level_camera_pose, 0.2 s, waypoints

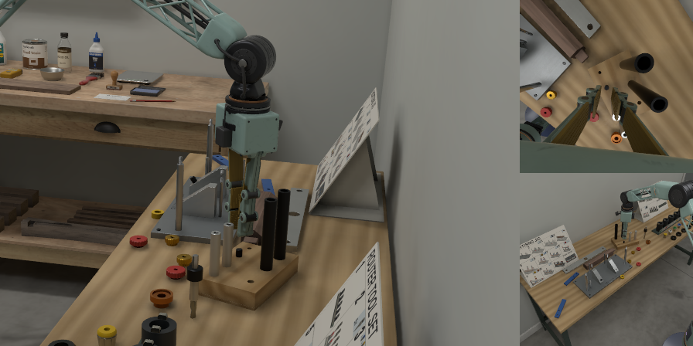R -3 591 1513, 0 100 2, 52 2 -86, 28. Camera 1558, 2 30 95, 100 -6 0
R499648628500600502552502414028

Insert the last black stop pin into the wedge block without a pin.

R499651628501600500551499414028
